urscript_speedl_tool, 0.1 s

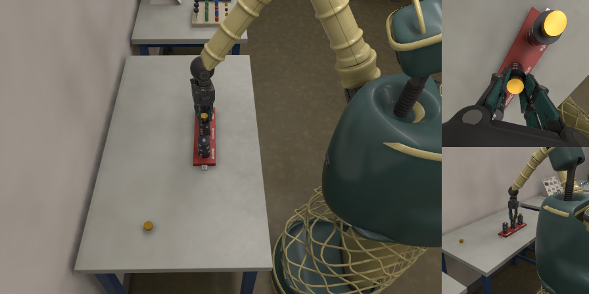R -61 1024 1013, -1 100 -1, 97 1 24, 29. Base. Camera 1153, 0 77 64, 100 -1 0

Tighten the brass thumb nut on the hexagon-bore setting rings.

speedl(in_tool([0.000, 0.000, 0.000, 0.06, 0.01, 2.15]), a=5)
rq_move(211)
set_base([0.000, 0.000, 0.00])
